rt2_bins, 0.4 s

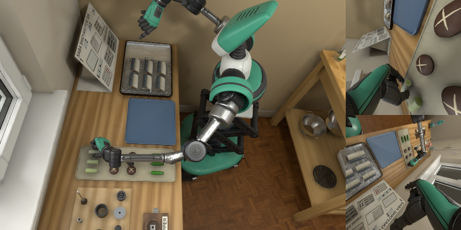R 536 33 419, 70 -22 -69, -16 88 -44, 72, tips 15 -12 123, 15 105 124, 6 43 74, -10 40 66, -21 40 59. L 629 516 28, 62 17 -76, -20 98 5, 8, tips 15 -31 124, 15 -63 125, 7 -44 71, -10 -40 63, -21 -39 57. Base. Camera 307 973 1191, 0 -55 -84, -97 -19 12

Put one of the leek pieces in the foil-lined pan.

0 128 128 128 128 128 128 64 128 128 128 128 128 128 128 128 128 128 128 128 128 128 128 130 87 169 127 129 128 255 128 127 128 128 130 127 128 128 124 128 128 124 128 128 126 128 128 128
